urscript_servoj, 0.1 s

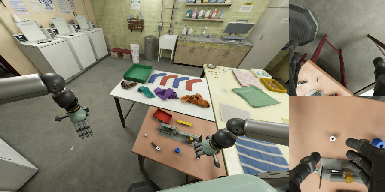R joints 9 93 -49 128 -53 -20 46, 271 -409 970, 1 4 -100, 27 96 4, 45, tips 0 -39 145, 23 24 147, 0 24 147, -23 25 147. L joints 112 50 -119 110 -73 8 -17, 497 283 1132, 1 0 -100, 97 26 1, 126, tips 0 76 145, 23 -74 147, 0 -74 147, -23 -74 147. Torso joints 924. Base. Camera 136 -14 1656, 72 -12 -69, -16 -99 0
servoj([0.1560, 1.6195, -0.8480, 2.2421, -0.9333, -0.3407, 0.7960]) # right
rq_move(163) # right
set_thumb([0.000, -0.039, 0.145]) # right
set_index([0.023, 0.024, 0.147]) # right
set_middle([0.000, 0.024, 0.147]) # right
set_ring([-0.023, 0.025, 0.147]) # right
servoj([1.9497, 0.8755, -2.0779, 1.9266, -1.2811, 0.1456, -0.2986]) # left
rq_move(0) # left
set_thumb([0.000, 0.076, 0.145]) # left
set_index([0.023, -0.074, 0.147]) # left
set_middle([0.000, -0.074, 0.147]) # left
set_ring([-0.023, -0.074, 0.147]) # left
set_torso([0.924])
set_base([0.000, 0.000, 0.0000])

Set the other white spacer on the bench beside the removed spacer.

servoj([0.1421, 1.6064, -0.8564, 2.2106, -0.9115, -0.3310, 0.6000]) # right
rq_move(189) # right
set_thumb([0.000, -0.027, 0.145]) # right
set_index([0.023, 0.022, 0.147]) # right
set_middle([0.000, 0.022, 0.147]) # right
set_ring([-0.023, 0.022, 0.147]) # right
set_base([0.000, 0.000, -0.0002])
